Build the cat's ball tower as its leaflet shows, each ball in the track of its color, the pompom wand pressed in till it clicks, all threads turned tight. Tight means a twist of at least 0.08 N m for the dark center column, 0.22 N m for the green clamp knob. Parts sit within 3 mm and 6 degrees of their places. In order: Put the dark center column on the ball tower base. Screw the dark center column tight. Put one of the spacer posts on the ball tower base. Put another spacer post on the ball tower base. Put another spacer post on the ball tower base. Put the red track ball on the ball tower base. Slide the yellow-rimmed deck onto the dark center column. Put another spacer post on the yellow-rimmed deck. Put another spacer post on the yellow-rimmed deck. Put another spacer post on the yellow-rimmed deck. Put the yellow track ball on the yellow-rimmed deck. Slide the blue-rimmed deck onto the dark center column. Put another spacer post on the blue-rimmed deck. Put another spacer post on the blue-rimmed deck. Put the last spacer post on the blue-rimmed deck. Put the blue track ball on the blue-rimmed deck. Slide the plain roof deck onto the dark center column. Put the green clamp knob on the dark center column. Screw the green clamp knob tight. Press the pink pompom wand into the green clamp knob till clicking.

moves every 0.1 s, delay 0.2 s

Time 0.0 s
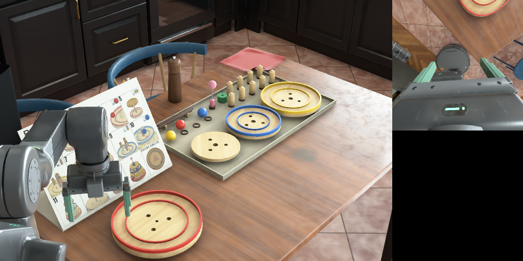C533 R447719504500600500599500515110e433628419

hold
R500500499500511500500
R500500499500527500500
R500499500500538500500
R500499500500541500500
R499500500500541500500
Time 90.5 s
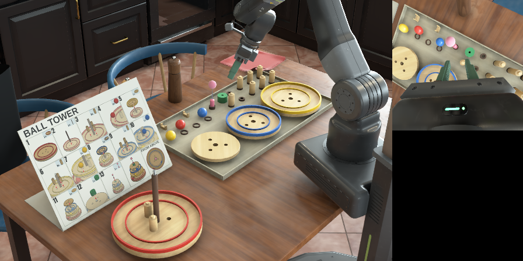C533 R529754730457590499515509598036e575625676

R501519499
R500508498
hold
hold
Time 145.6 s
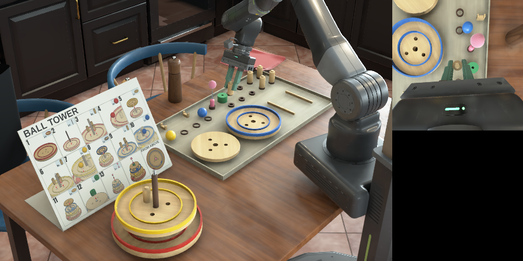C533 R527765725473589464420500560020e566641690

R484494448500501500500
R484494448
R485493448
R485493449
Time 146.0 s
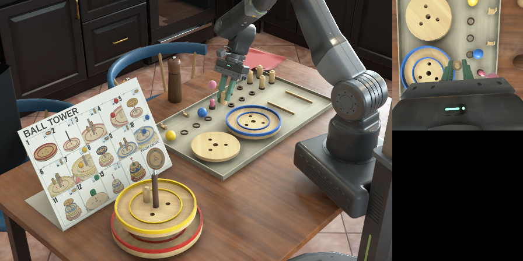C533 R520762703473589464421500561020e562633677

R484493449
R484493449
R484493448
R485493449499501501500
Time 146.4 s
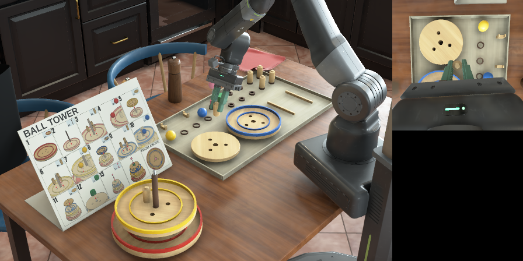C533 R513760681473589465421500561020e559627663

R485494449
R485493449
R484493448500500500500
R484493449
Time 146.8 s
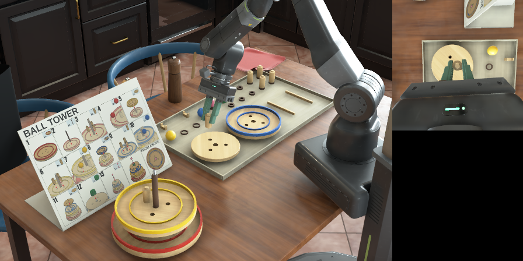C533 R507757659472589464422500562020e557622649

R485494449
R485493449
R485493449
R484493449
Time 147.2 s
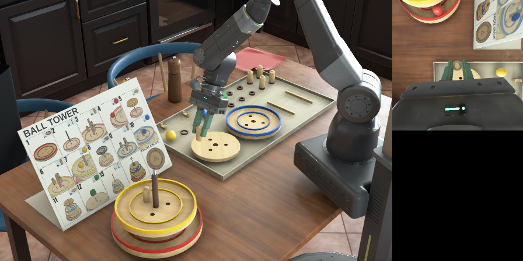C533 R500755636472589465422500562020e556620635

R484493449499501501500
R485493449
R485493449
R484493449500500500500
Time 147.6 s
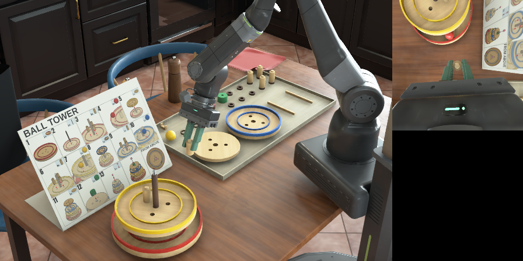C533 R493752614472589465422500563020e556619622

R484494449
R485494449
R485493450
R486499454
